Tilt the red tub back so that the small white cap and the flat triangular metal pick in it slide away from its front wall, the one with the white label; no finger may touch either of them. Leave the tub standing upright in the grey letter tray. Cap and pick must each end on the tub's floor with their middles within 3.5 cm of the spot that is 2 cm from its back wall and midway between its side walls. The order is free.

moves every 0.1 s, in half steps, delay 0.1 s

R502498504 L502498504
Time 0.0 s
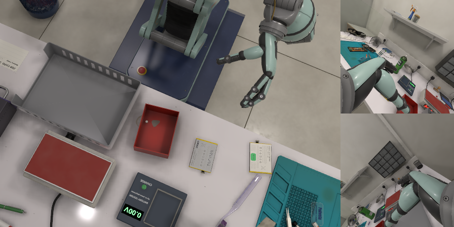C572 R422679378572525435432505427096t515488623i521606624m504606625r487607622e432736468 L553693334421547460453497588096t515512623i521394624m504394625r487393622e619738404

Lt500501499i500498499
Lt500508497i500491496m500495498r500498499
R501498502 L501498502t499515492i500485492m500486492r500491495
Lt501521487i500479486m500483489r500485490
Lt502518486i500481485m500484488r500483488
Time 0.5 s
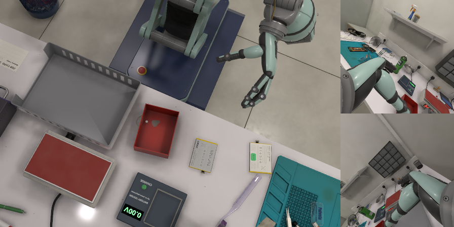C572 R422679378572525435432505427096t515488623i521606624m504606625r487607622e432736468 L553693334421547460453497588096t515522619i521386621m504386621r487388619e619738404

Lt499510491m500491492
Lt499505495m500492493r500492494
Lt499501498r500494495
hold
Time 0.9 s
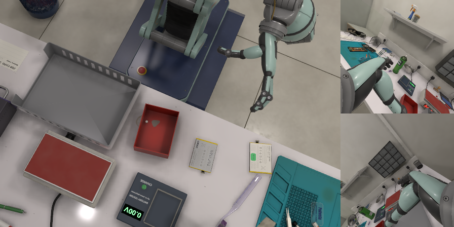C572 R422679378572525435432505427096t515488623i521606624m504606625r487607622e432736468 L553693334421547460453497588096t515536608i521371608m504373611r487374608e619738404

L490506502502494499500
L471516499507486495500r500499499
L452524499510478492500
L438530498513472490500
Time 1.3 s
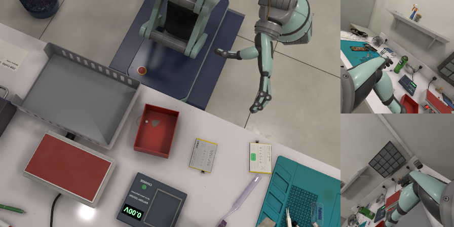C572 R423679378572525435432505427096t515488623i521606624m504606625r487607622e432736468 L551695334424549457449496586096t515536607i521370607m504370608r487370605e616738402

L434534497515470489500
L433534496515468489500
L433534496515468489500
L431534496514468488500
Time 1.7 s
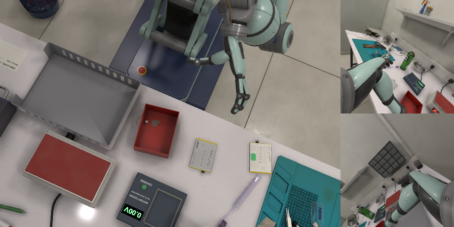C572 R422679378572525435432505427096t515488623i521606624m504606625r487607622e432736468 L538702332438558448432492573096t515536607i521370607m504369608r487369605e598738395

L435534495512470488500e388498502
L439536493513472490500e370510531
L441540494513472490500e373508543
L442546490513470490500e387494536
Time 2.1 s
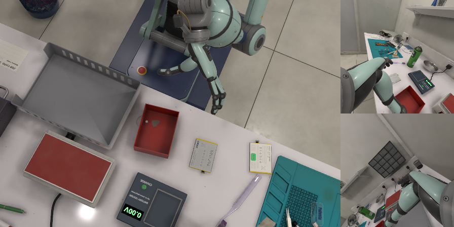C572 R422679378572525435432505427096t515488623i521606624m504606625r487607622e432736468 L525710331455568442417492555096t515536607i521370607m504369608r487369605e575738395

L445552484513468490500e408482523
L453562476513468490500
L463564474513472490500
L477556477510480492500e472474486
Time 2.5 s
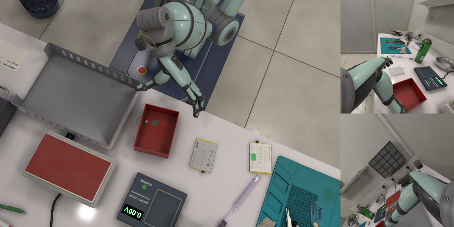C572 R422679378572525435432505427096t515488623i521606624m504606625r487607622e432736468 L514722327475577442406494534096t515536607i521370607m504369608r487369605e555735402

L491538484505488496500e492480482
L501518493
hold
hold
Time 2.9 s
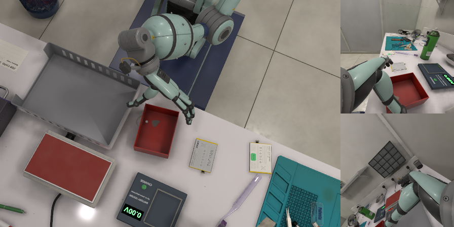C572 R422679378572525435432505427096t515488623i521606624m504606625r487607622e432736468 L511731323484581443403497523096t515536607i521370607m504369608r487369605e552732400

hold
hold
hold
L503496503
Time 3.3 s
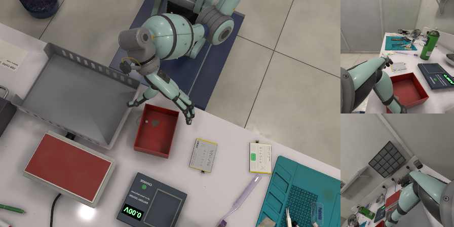C572 R422679378572525435432505427096t515488623i521606624m504606625r487607622e432736468 L511731323483581443403497524096t515536607i521370607m504369608r487369605e552733400

hold
L503496503
hold
hold
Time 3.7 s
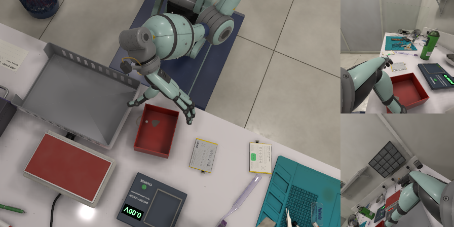C572 R422679378572525435432505427096t515488623i521606624m504606625r487607622e432736468 L511731323483581443403497524096t515536607i521370607m504369608r487369605e552733400

L499526481500496500500t500498501i500502501m500502501r500502501e501486482
L497552462502494499500t500495505i500505505m500505505r500505504e508480468
L498554464t500491507i500509507m500508507r500508507e512480467
L498538479t500489509i500511509m500510509r500510509e509482475
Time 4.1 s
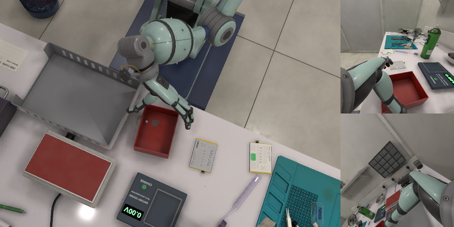C572 R422679378572525435432505427096t515488623i521606624m504606625r487607622e432736468 L510738318485581443402497521096t515533609i521373610m504372611r487372607e555731396

L501518491t500491506i500512508m500511508r500511509e504486483
Lt500493505i500511508m500512508r500511508
L502498504i500505503m500506503r500506503
Lt500496502i500504502m500505502r500505502
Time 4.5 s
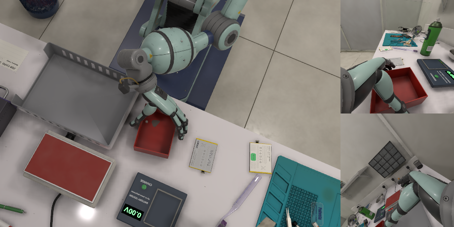C572 R422679378572525435432505427096t515488623i521606624m504606625r487607622e432736468 L510742316485581443402497521096t515523617i521385619m504384620r487384617e556730394

Lt500496502i500502501m500502501r500502501
Lt500501500i500503502m500502501
Lt500498500i500506503m500504502
Lt500503498i501500500m500500501
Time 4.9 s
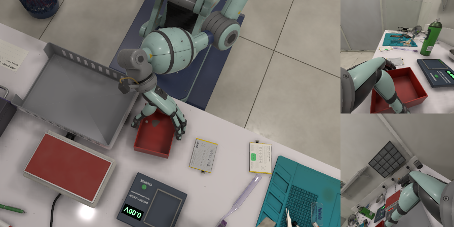C572 R422679378572525435432505427096t515488623i521606624m504606625r487607622e432736468 L510742316485581444402497521096t515519619i521390622m504389622r487388619e556730395

Lt500497502i501500500m500501501r500502501
Lt500494504i500502501m500503502r500505503
Lt500490505i499507503m500508502r500509503
Lt500488504i499510503m500510502r500511502
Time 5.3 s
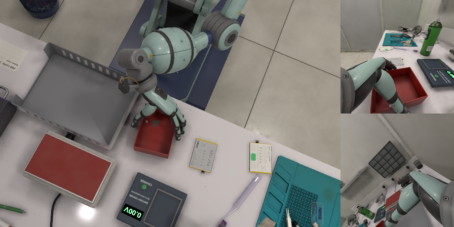C572 R422679378572525435432505427096t515488623i521606624m504606625r487607622e432736468 L510742316485581444402497521096t515518621i522391622m504390624r487390620e556730395

Lt500494502i500510502m500511501r500511500
Lt500499500i500497499m500511500r500498500
Lt500492502i500498499m500501500r500501500
Lt500481504i500501500m500501500r500502500
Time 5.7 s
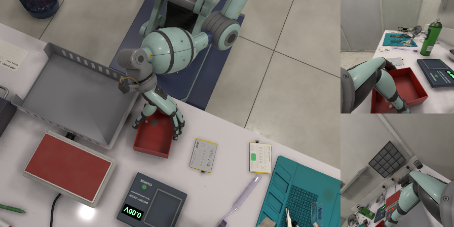C572 R422679378572525435432505427096t515488623i521606624m504606625r487607622e432736468 L510742316485581444402497521096t515515622i521398625m504400625r487399621e556730395

Lt500473505i500510503m500503501r500503501
Lt500478504m500507501r500504501
Lt499474504i500516504m500515500r500506501
Li499517504r501505501
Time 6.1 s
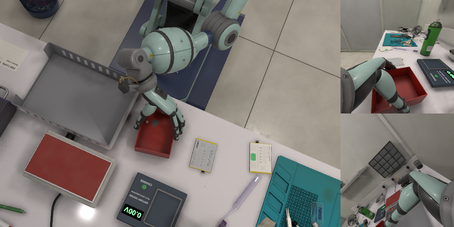C572 R422679378572525435432505427096t515488623i521606624m504606625r487607622e432736468 L510742316485581443402497521096t516510624i521395624m504397625r487396621e556730395

Lr501505501
L501496502i499514503m501513500
L499478503e495480483
L497452503e495468472
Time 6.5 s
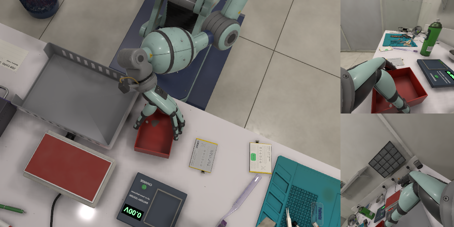C572 R422679378572525435432505427096t515488623i521606624m504606625r487607622e432736468 L510742316485581443402497521096t516511623i521397625m504398625r487398622e556730394

L495420504e468466485
L489402509500504500500e438470508
L474402515500514500500e436472514
L463418520500524500500e457472505
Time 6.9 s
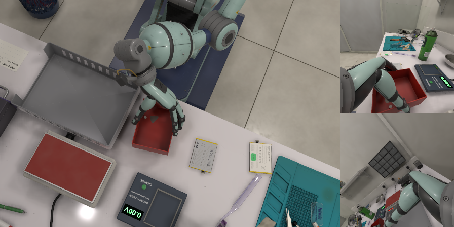C572 R422679378572525435432505427096t515488623i521606624m504606625r487607622e432736468 L509728317484581444403497522096t515510624i521399625m504399625r488398622e551726393

L455444523501532497500e484478492
L452466525501538497500e505482481
L452486525501538497500e519486473
L452494525501538497500e523484471
